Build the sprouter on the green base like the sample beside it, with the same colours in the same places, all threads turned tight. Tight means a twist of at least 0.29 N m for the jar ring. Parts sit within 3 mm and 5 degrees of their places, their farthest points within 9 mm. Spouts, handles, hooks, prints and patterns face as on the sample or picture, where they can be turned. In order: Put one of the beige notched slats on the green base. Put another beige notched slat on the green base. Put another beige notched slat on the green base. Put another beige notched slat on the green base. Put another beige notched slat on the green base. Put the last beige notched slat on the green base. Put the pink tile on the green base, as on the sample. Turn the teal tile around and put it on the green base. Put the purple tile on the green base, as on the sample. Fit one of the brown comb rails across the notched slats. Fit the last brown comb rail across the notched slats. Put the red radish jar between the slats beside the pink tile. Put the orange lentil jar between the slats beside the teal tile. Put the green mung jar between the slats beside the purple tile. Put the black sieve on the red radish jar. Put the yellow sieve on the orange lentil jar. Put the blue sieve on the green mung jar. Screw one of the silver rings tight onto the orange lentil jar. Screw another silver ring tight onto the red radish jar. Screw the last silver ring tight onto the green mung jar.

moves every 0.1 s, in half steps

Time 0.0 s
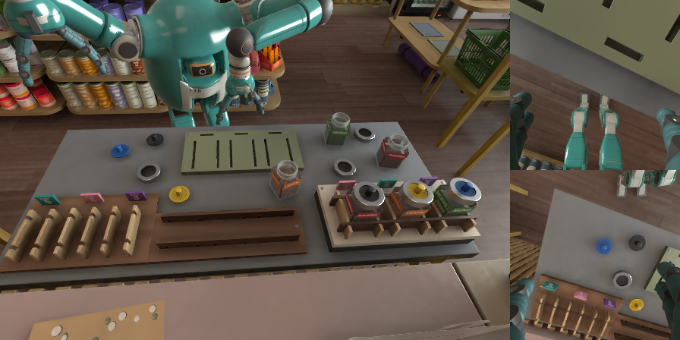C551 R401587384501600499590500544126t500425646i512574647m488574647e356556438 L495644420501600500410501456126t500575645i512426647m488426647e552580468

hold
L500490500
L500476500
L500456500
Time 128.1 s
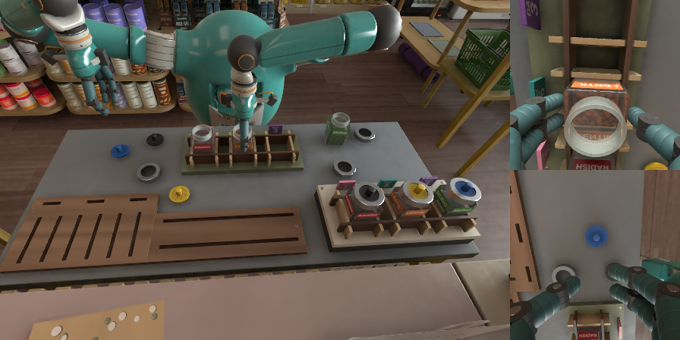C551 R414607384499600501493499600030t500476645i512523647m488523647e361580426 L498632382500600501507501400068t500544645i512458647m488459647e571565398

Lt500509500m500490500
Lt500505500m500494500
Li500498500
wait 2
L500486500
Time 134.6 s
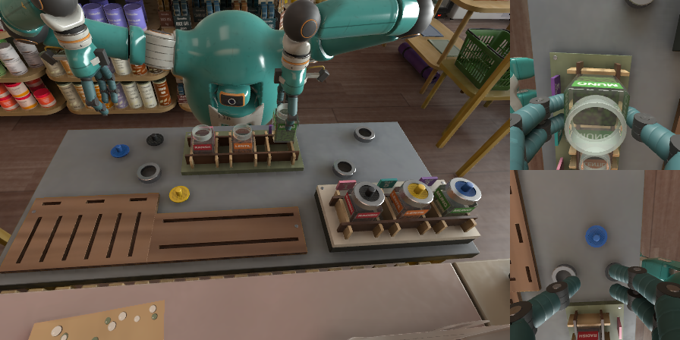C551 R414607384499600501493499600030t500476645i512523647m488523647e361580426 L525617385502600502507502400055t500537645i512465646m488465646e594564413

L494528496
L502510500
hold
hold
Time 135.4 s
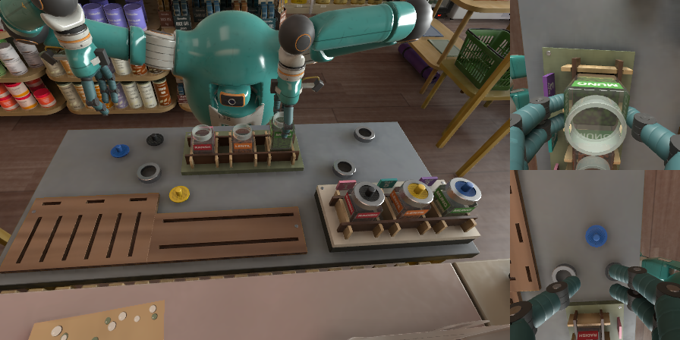C551 R414607384499600501493499600030t500476645i512523647m488523647e361580426 L525623384501600501507501400055t500537645i512465646m488465646e594565412

L500524500500500500500
L500530500
L500534500
L500530500
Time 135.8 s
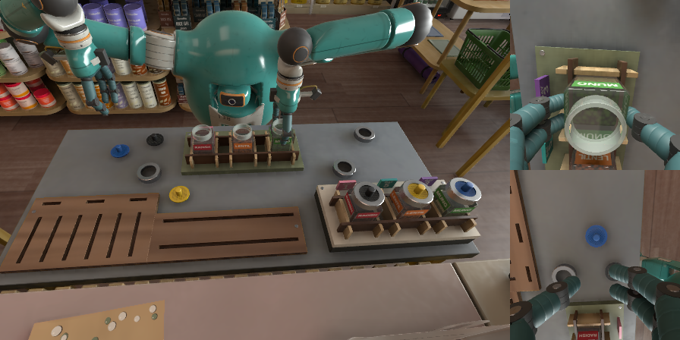C551 R414607384499600501493499600030t500476645i512523647m488523647e361580426 L525629384501600501507501400055t500537645i512465646m488465646e595568410

L500518500
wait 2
Lt500474493i500521495m500522495
L500500500t500491499i500507499m500508499
Lt500501500i500499500m500499500
Lt500502500i500498500m500498500
Lt500503500i500497500m500497500
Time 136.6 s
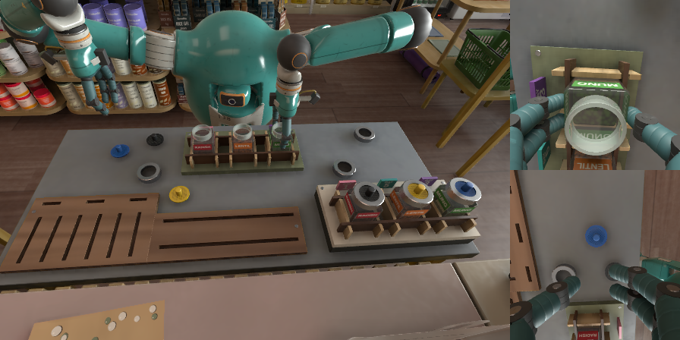C551 R414607384499600501493499600030t500476645i512523647m488523647e361580426 L525631384501600501507501400060t500539645i512463647m488463646e595569410

Lt500503500i500496500m500496500
Lt500510500i500490500m500490500
Lt500508500
Li500494500m500494500
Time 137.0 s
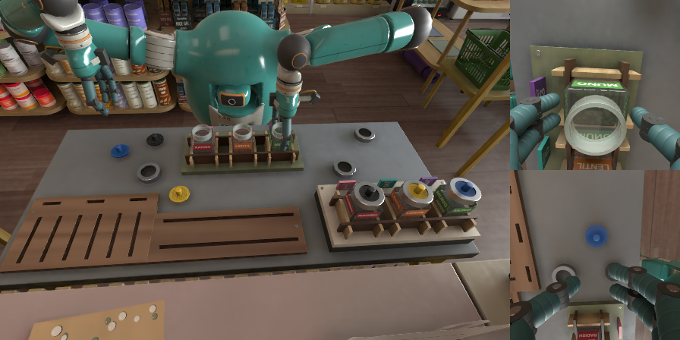C551 R414607384499600501493499600030t500476645i512523647m488523647e361580425 L525632384501600501507501400076t500548645i512454647m488454647e595569410

Lt500501500
R502502502 L500498500
R512508505 L500478500
R525522509 L502454500
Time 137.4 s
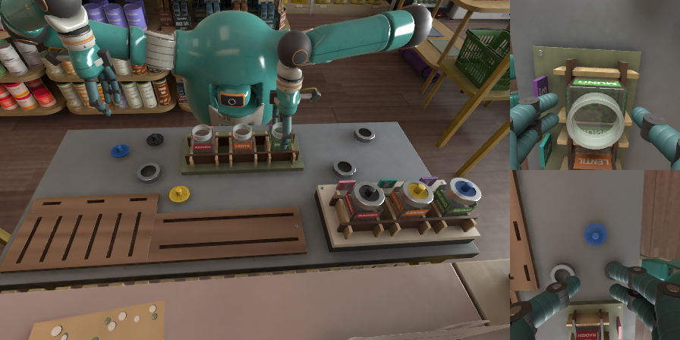C551 R416608385498600500493499600030t500476645i512523647m488523647e361580425 L525628384501600501507501400077t500548645i512453647m488453647e595568410

R537552514 L506434500
R547580517 L518428497500496500500e505476524
R549592519 L547440489500490500500e524486535
R547592517 L577462481500486500500e543504539
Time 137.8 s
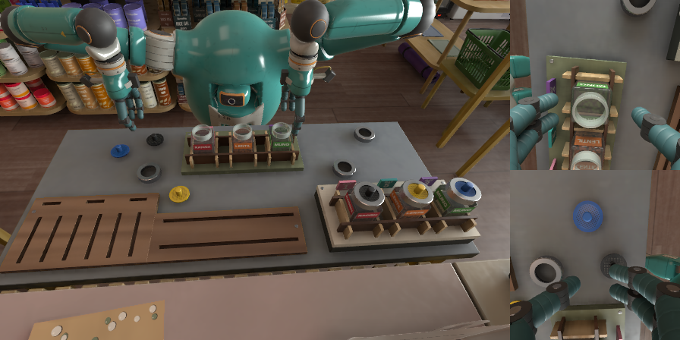C551 R426626389498600500493499600030t500476645i512523647m488523647e362581423 L532615383501600501512501401077t500548645i512453647m488453647e597564415

R537576514 L595480476500484500500e549516541
R523556509 L599488476500484500500
R510530503500500500500 L597492476500484500500
L595490476500484498500
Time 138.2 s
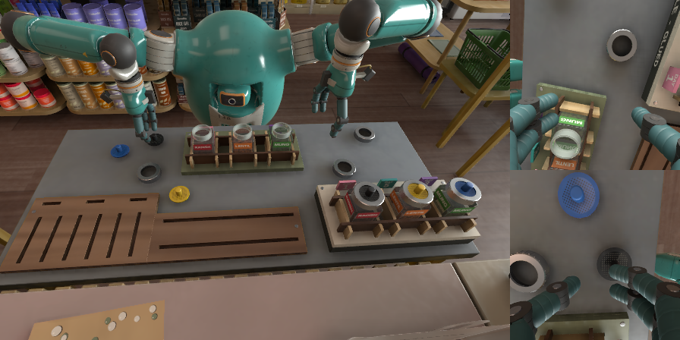C551 R430636390498600500493499600030t500476645i512523647m488523647e362582420 L553612377500600501524501403077t500548645i512453647m488453647e608569424

L597490476500482498500
L597492476500482498500
L597496476498484498500
L591504476498484498500e520512527
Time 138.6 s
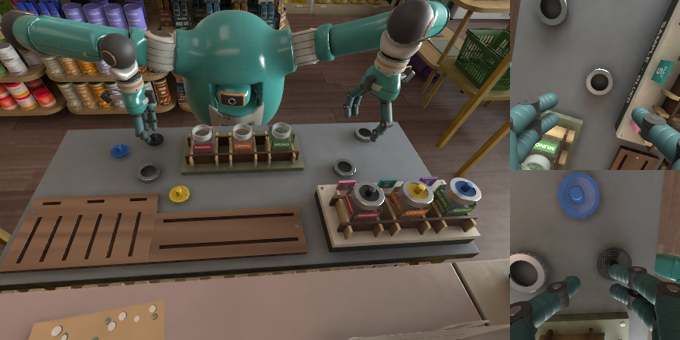C551 R430636390498600500493499600030t500476645i512523647m488523647e362582420 L575611372500600501537500407077t500548645i512453647m488453647e614573431

L565518484500488500500
L537526490500494500500
L516520495
hold
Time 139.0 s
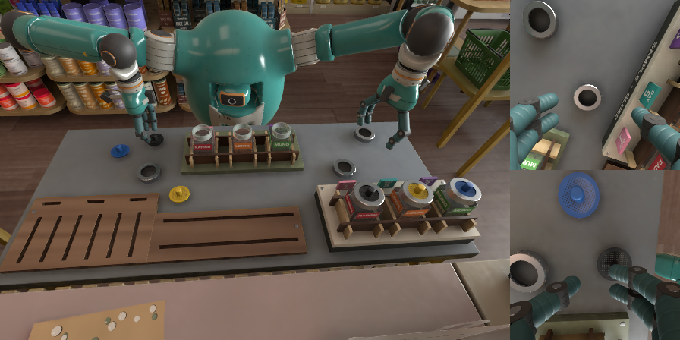C551 R430636390498600500493499600030t500476645i512523647m488523647e362582420 L582615370500600501541501409077t500548645i512453647m488453647e616575434

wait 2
L500500500
B499500500
B492501500
B484501500
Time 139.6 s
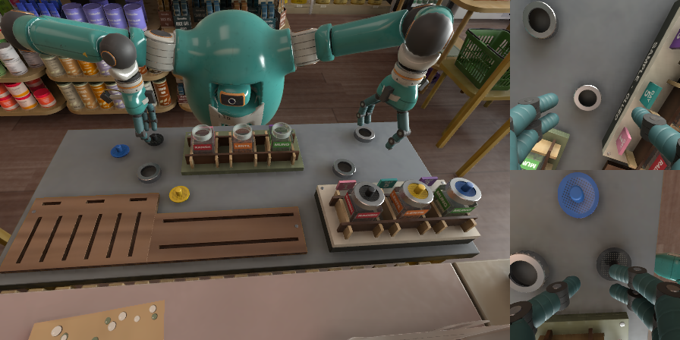C551 R430636391498600501493499600030t500476645i512523647m488523647e362582421 L582615371501600501541501409077t500548645i512453647m488453647e616575435

B481501500
B488501500
hold
hold
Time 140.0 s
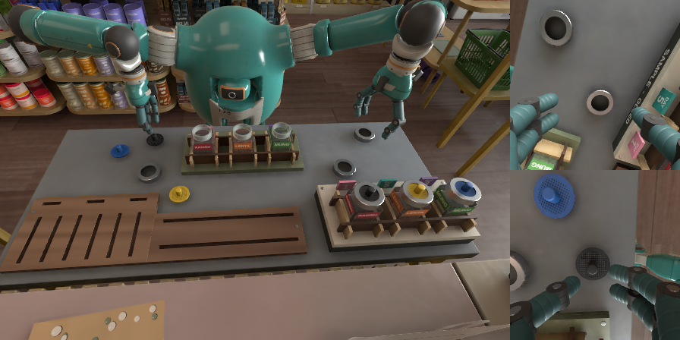C551 R430635398498600500493500600030t500476645i512523647m488523647e362582427 L582614378501600500541500409077t500548645i512453647m488453647e616575441

hold
hold
hold
hold
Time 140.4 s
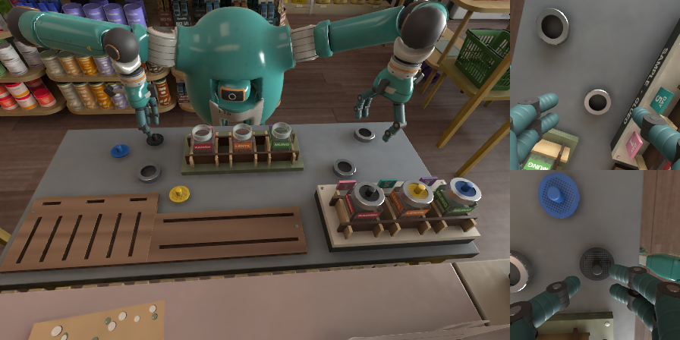C551 R430636397498600500493500600030t500476645i512523647m488523647e362582426 L582614377501600501541500409077t500548645i512453647m488453647e616575440

R500502498
hold
hold
R500512502
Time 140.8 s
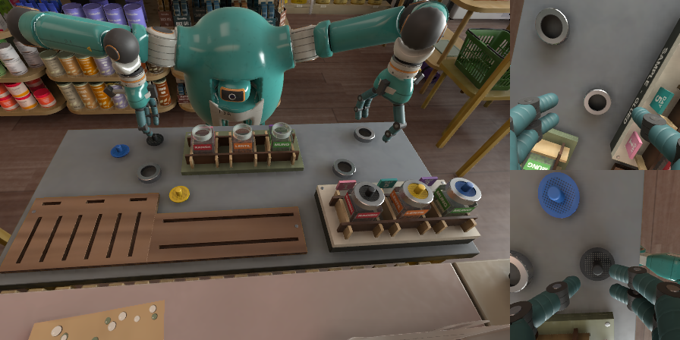C551 R430636397498600500493499600030t500476645i512523647m488523647e362582426 L582614377501600501541500409077t500548645i512453647m488453647e616575440

R500524502
R498532502
R498532500
R500530500
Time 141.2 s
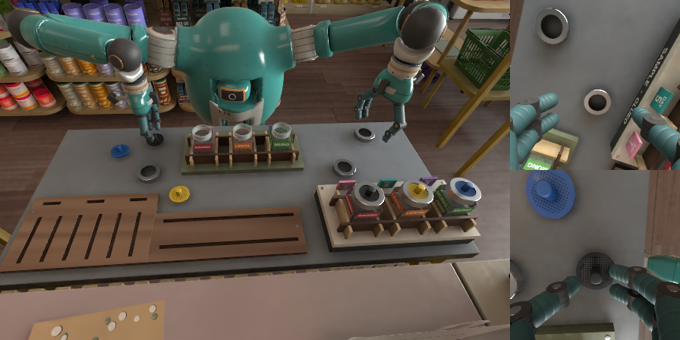C551 R430642397498600501493499600030t500476645i512523647m488523647e362584426 L582615377501600501541500409077t500548645i512453647m488453647e616575440

R500524500
R500516500
hold
hold
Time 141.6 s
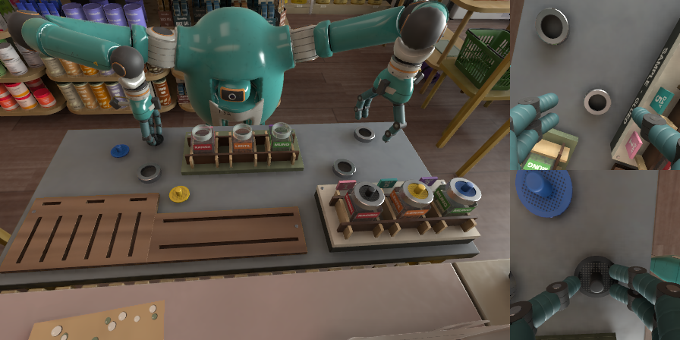C551 R430646397498600501493499600030t500476645i512523647m488523647e362584426 L582614377501600501541500409077t500548645i512453647m488453647e616575440

hold
Rt500508500i500492500m500492500
Rt500512500i500488500m500488500
Rt500509500i500492500m500492500
Rt500504499i500497499m500496499
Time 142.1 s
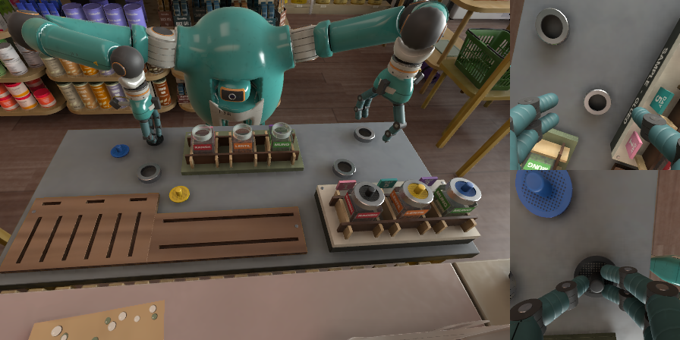C551 R430646397498600501493499600011t500486645i512514647m488514647e362584426 L582614377501600501541500409077t500548645i512453647m488453647e616575440

Rt500507497i500494498m500494498
Rt500511496i500491497m500491497
Rt500499500i500501500m500501500
Rt500501500i500499500m500499500
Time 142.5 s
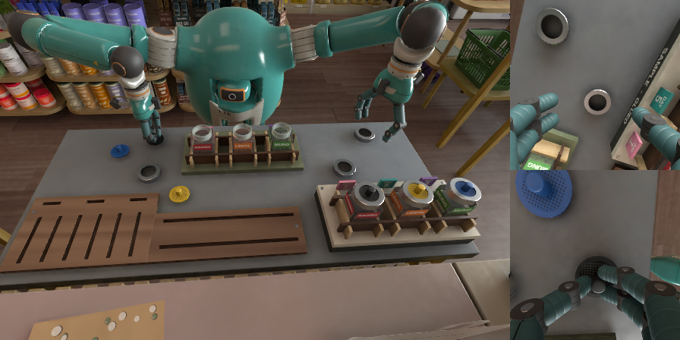C551 R430646397498600501493499600007t500488644i512512646m488512646e362584426 L582614377501600501541500409077t500548645i512453647m488453647e616575440

Rt500505498i500497499m500496498
Rt500508497i500494498m500493498
R502488500
R502466500t500507497i500494498m500493498
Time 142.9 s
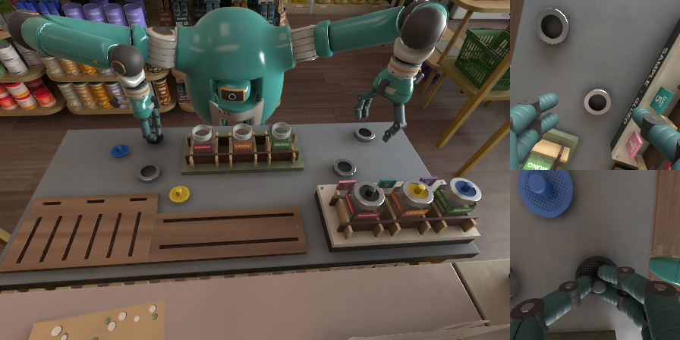C551 R430644397498600501493499600005t500489644i512511646m488511646e362584426 L582615377501600501541500409077t500548645i512453647m488453647e616575440

R510444495t500508497
R521424491502498500500i500494498
R539420486502496500500
R555426479502496500500e547466445
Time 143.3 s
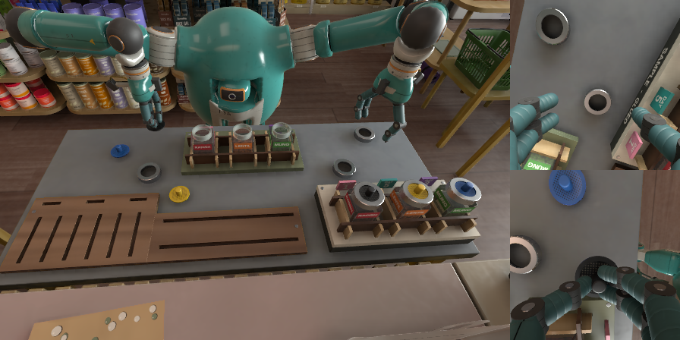C551 R436628395498600501491499600004t500489644i512511646m488511646e366581421 L582614377501600501541500409077t500548645i512453647m488453647e616575440

R569438474502496500500
R578448469502494500500
R582458467502494500500
R584464467502494500500
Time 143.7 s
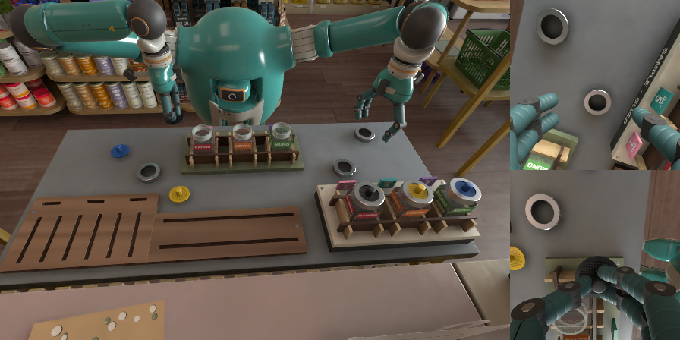C551 R453617388498600503487497599004t500490644i512511646m488511646e381574406 L582615377501600501541500409077t500548645i512453647m488453647e616575440

R584472467502494500500
R586482465500494500500e583480453
R568498472500496500500
R541518483500498500500
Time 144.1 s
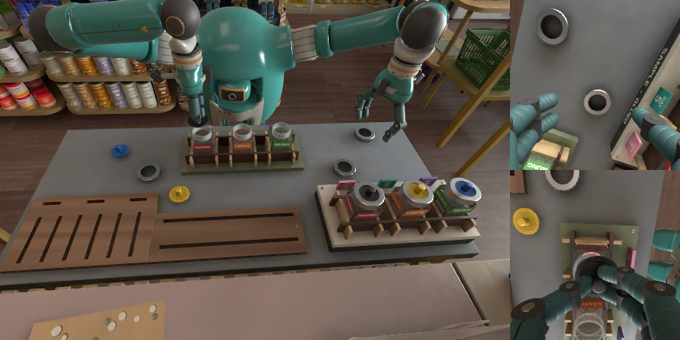C551 R469614382497600504483496599004t500490644i512511646m488511646e398570396 L582615377501600501541500409077t500548645i512453647m488453647e616575440

R516528493
hold
hold
hold
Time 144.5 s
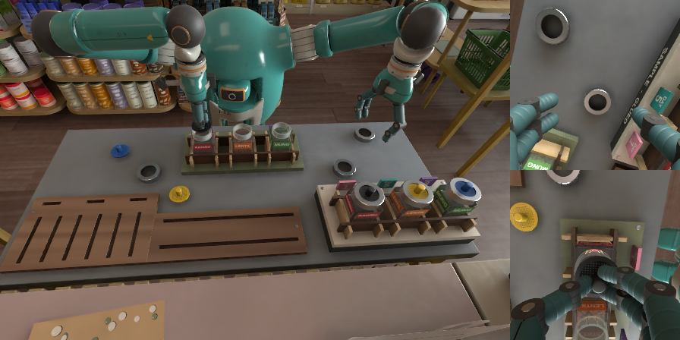C551 R470617381497600504483496599004t500490644i512511646m488511646e400572394 L582614377501600501540500409077t500548645i512453647m488453647e616575440

hold
R498504496500492500500
R498508494500488498500
R500510496
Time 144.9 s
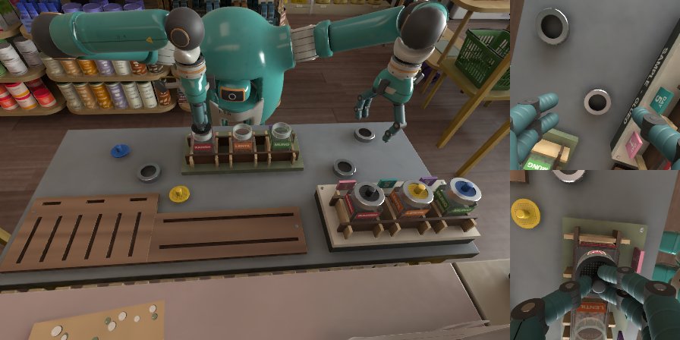C551 R470618381498600503478496598004t500490644i512511646m488511646e399573394 L582615377501600501541500409077t500548645i512453647m488453647e616575440

R500510498502498500500
R500512500
R500512500
hold
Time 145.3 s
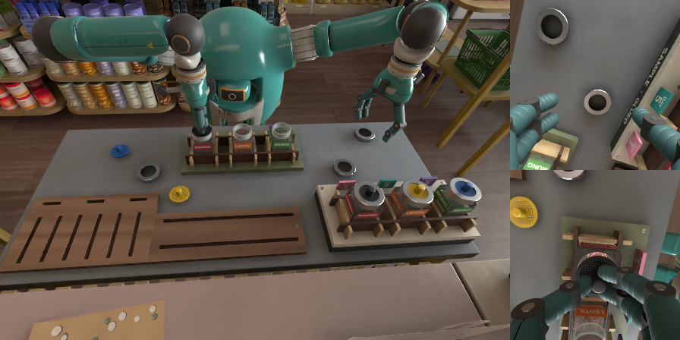C551 R470621380498600504478495597004t500490644i512511646m488511646e399574393 L582615377501600501541500409077t500548645i512453647m488453647e616575440

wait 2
Rt500504499i500497499m500496499
Rt500501500i500499500m500499500
Rt500499500i500502500m500502500
Rt500497500i500503500m500503500
Rt500496500i500504500m500504500
Rt500491500i500509500m500509500
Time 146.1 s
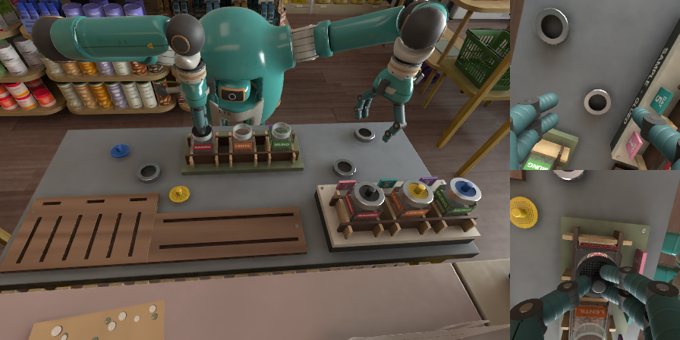C551 R470620380498600504478495597010t500487644i512514646m488514646e399574393 L582615377501600501541500409077t500548645i512453647m488453647e616575440

Rt500488500i500509500m500510500
Rt500487500m500507500
Rt500489501
Rt500495501
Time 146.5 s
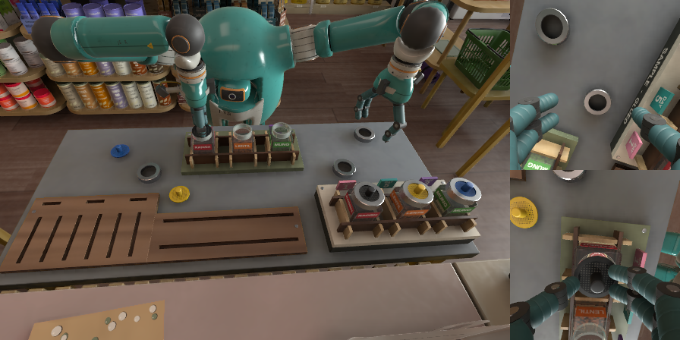C551 R470621380498600504478495597031t500474645i512522646m488522646e399574393 L582615377501600501541500409077t500548645i512453647m488453647e616575440

R500488500t500501501i500501501
R500464500t500504500
R493452482498502500500
R481458451498506500500t500502500e500486508
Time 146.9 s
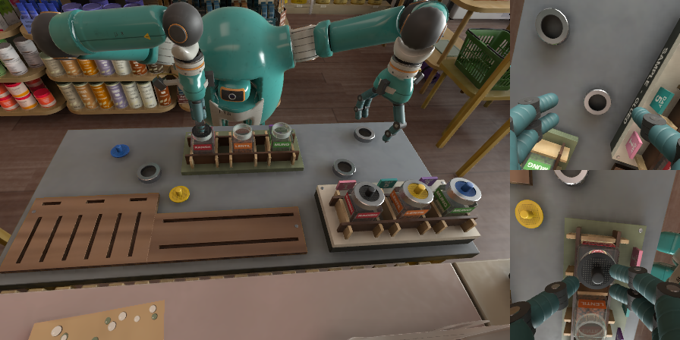C551 R469614379498600504478496598031t500475645i512523647m488522646e400572394 L582614377501600501541500409077t500548645i512453647m488453647e616575440

R469484426498510500500e498498502
R465514414496510500500
R463538412496510500500
R465554414496512500500
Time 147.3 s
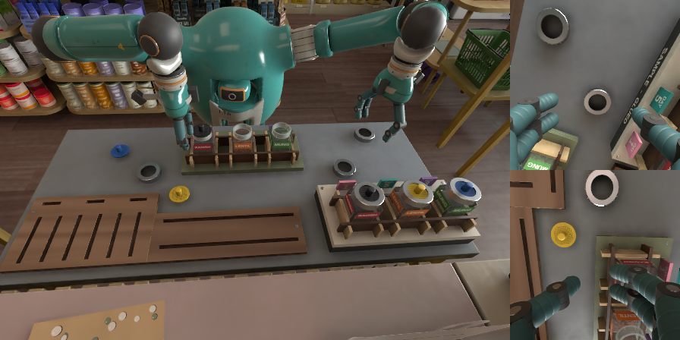C551 R463616361498600503486497599030t500476645i512523647m488522646e399575393 L582614377500600501541500409077t500548645i512453647m488453647e616575440

R469566424496510500500
R476578439496508500500e495532488
R483576459498506500500
R491564481
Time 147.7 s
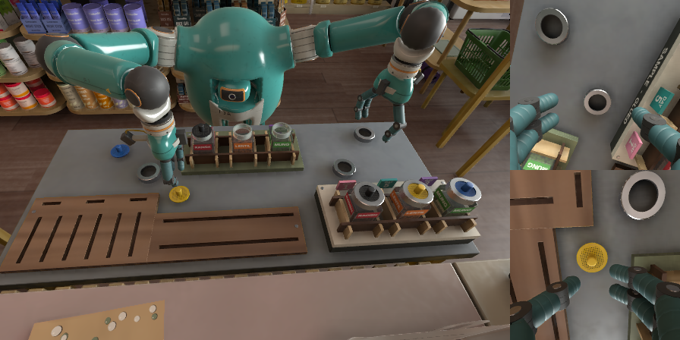C551 R458631348499600502492498600030t500476645i512523647m488522646e398582390 L582615377501600501541500409077t500548645i512453647m488453647e616575440

R498542494
R500518500498500500500
hold
hold
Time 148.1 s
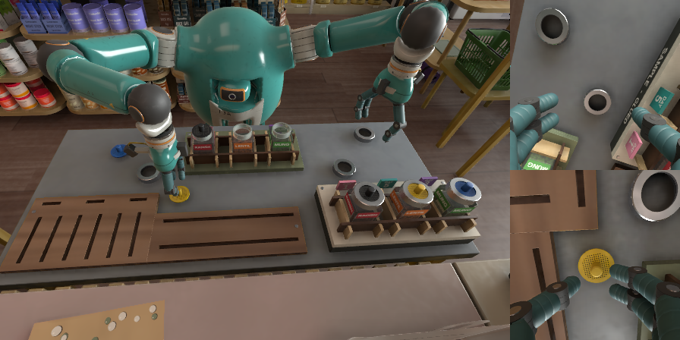C551 R457637347499600501492499600030t500476645i512523647m488523646e397585389 L582614377501600501541500409077t500548645i512453647m488453647e616575440

hold
R500516500
R500532498
R500540498
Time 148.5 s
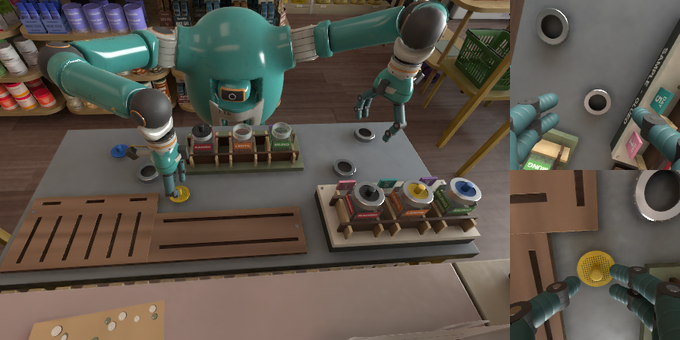C551 R457640347499600501492499600030t500476645i512523647m488522646e397587389 L582615377500600501541500409077t500548645i512453647m488453647e616575440

R502536500
R500522502
hold
hold
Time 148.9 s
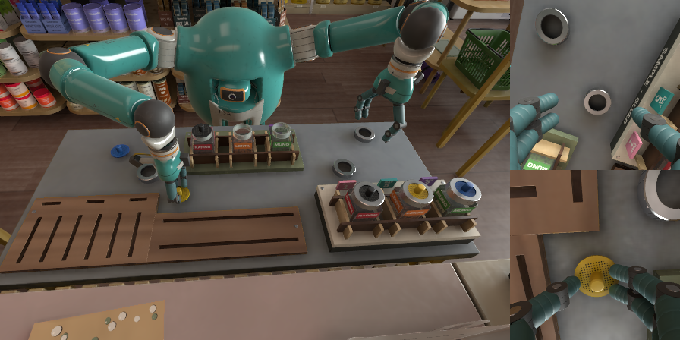C551 R457645347499600501492499600030t500476645i512523647m488523646e396589389 L582614377501600501541500409077t500548645i512453647m488453647e616575440

hold
Rt500508500i500491499m500492500
Rt500512500i500487499m500489500
Rt500509500i500491500m500492500
Rt500503499i500497499m500497499
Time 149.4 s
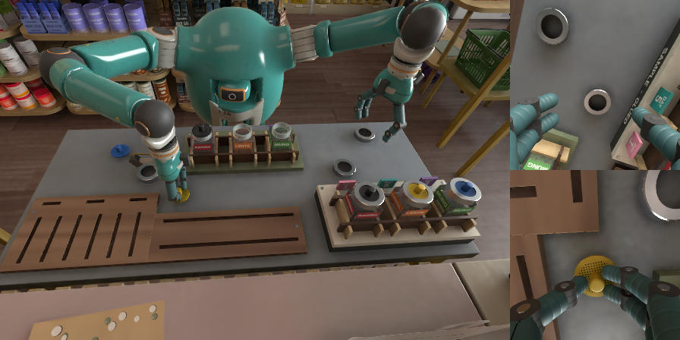C551 R457645347499600501492499600012t500485645i512514646m488514647e396589389 L582614377501600501541500409077t500548645i512453647m488453647e616575440

Rt500502500i500498500m500497500
Rt500503499
Rt500507498i500495499m500495499
Rt500510496i500492497m500493497
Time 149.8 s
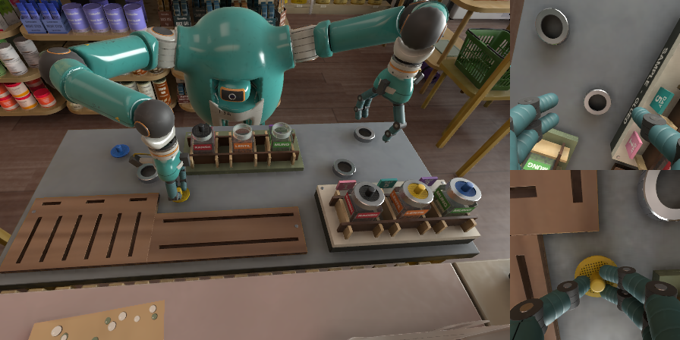C551 R457645347499600501492499600007t500488645i512512646m488512646e396589389 L582614377501600501541500409077t500548645i512453647m488453647e616575440

R500488500t500506498i500495498m500496498
R502468500t500505498i500494498m500496498e504480504
R508442505500502500500m500496499e512468503
R515422513e514466503
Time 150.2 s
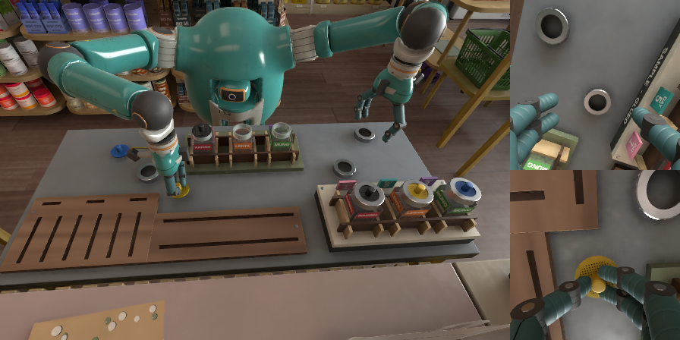C551 R458638347499600501493499600005t500489644i512511646m488511646e397585389 L582615377501600501541500409077t500548645i512453647m488453647e616575440

R527414522500502500500e522460505
R540422536502504500500
R551436547502504500500t500506498m500495498
R561446554502504500500i500494498
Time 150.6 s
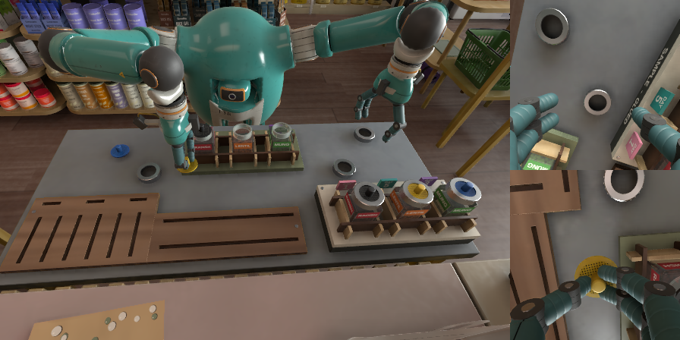C551 R466622355499600501495499600005t500489644i512511646m488511646e402577390 L582615377501600501541500409077t500548645i512453647m488453647e616575440

R568458558502506500500t500507498
R572470562502506500500t500507497e542470499
R572478564502506500500i500493497e546472499
R572480564502506500500t500507497m500494498e550474499
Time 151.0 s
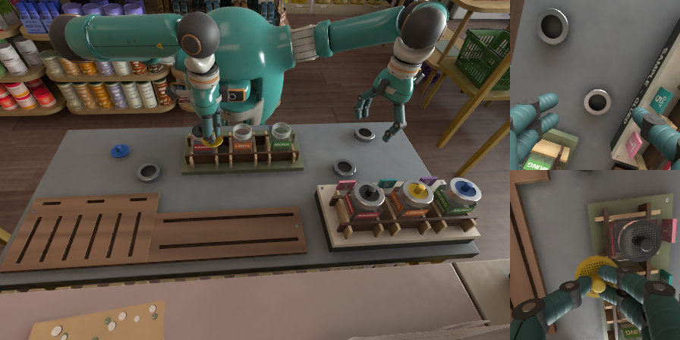C551 R481614368498600502500498600005t500489645i512511646m488511646e412571389 L582615377501600501541500409077t500548645i512453647m488453647e616575440

R574486564502506500500e554478499
R574492564502506500500e554480501
R557510551504506500500e542492497
R532526530
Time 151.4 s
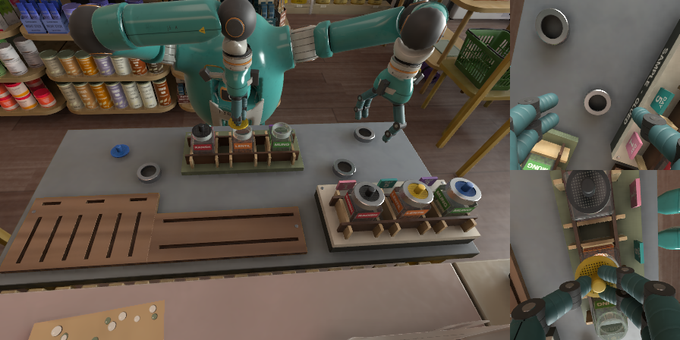C551 R495613381498600503505497600004t500489645i512511646m488511646e423567389 L582615377501600501541500409077t500548645i512453647m488453647e616575440

R511528511
R502516502
hold
R500500500
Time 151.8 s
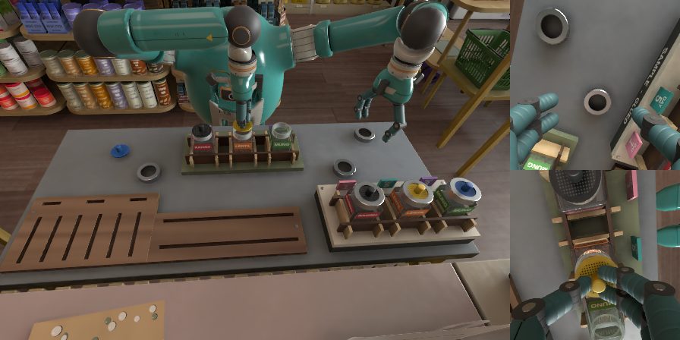C551 R497617383498600503505497600004t500489645i512511646m488511646e424568388 L582615377501600501541500409077t500548645i512453647m488453647e616575440

hold
R500502498500502500500
R498506496500504500500
R498510496
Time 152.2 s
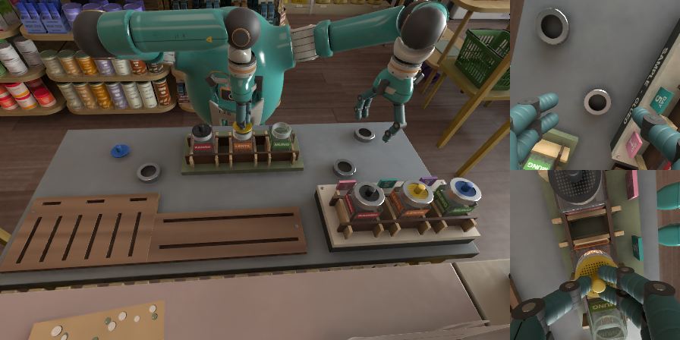C551 R497618382498600503507497600004t500489645i512511646m488511646e424569388 L582615377501600501541500409077t500548645i512453647m488453647e616575440

R500510498
R500510500
R500512500
R500510500
